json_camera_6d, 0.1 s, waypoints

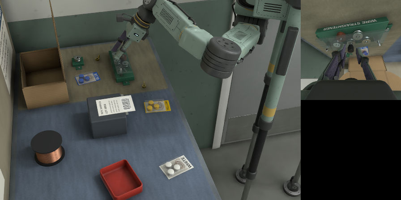R -120 -180 1463, -56 64 52, 4 66 -75, 30. Base. Camera 895, 0 -76 -66
{"arm": {"position": [-0.120, -0.180, 1.463], "rotation": [0.826, 0.404, 0.394, 0.040, 0.655, -0.755], "gripper": 0.030}, "base": [0.000, 0.000, 0.000]}

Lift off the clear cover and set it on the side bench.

{"arm": {"position": [-0.120, -0.180, 1.463], "rotation": [0.825, 0.404, 0.396, 0.040, 0.657, -0.753], "gripper": 0.008}, "base": [0.000, 0.000, 0.000]}
